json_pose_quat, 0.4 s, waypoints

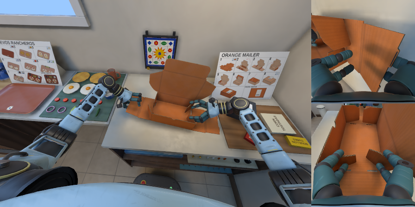R 498 -153 58, 8 86 -50, 100 -6 6, 87, tips 20 -51 131, 19 53 131, -19 41 132, -19 -46 131. L 504 174 48, 2 -62 -78, -3 78 -62, 41, tips 19 29 113, 19 -28 112, -19 -28 112, -19 28 112. Base. Head 8 52. Camera 124 12 578, 61 9 -79, 14 -99 0
{"right": {"position": [0.498, -0.153, 0.058], "rotation": [0.324, -0.620, -0.605, -0.380], "gripper": 0.087, "thumb": [0.020, -0.051, 0.131], "index": [0.019, 0.053, 0.131], "middle": [-0.019, 0.041, 0.132], "ring": [-0.019, -0.046, 0.131]}, "left": {"position": [0.504, 0.174, 0.048], "rotation": [0.004, -0.018, 0.944, -0.329], "gripper": 0.041, "thumb": [0.019, 0.029, 0.113], "index": [0.019, -0.028, 0.112], "middle": [-0.019, -0.028, 0.112], "ring": [-0.019, 0.028, 0.112]}, "base": [0.000, 0.000, 0.000], "head": [0.140, 0.907]}

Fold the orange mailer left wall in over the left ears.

{"right": {"position": [0.499, -0.152, 0.049], "rotation": [0.322, -0.620, -0.604, -0.382], "gripper": 0.071, "thumb": [0.019, -0.043, 0.130], "index": [0.019, 0.044, 0.131], "middle": [-0.019, 0.043, 0.131], "ring": [-0.019, -0.043, 0.131]}, "left": {"position": [0.506, 0.123, 0.122], "rotation": [-0.016, 0.033, 0.909, -0.415], "gripper": 0.040, "thumb": [0.019, 0.030, 0.113], "index": [0.019, -0.029, 0.112], "middle": [-0.019, -0.029, 0.112]}, "head": [0.137, 0.908]}
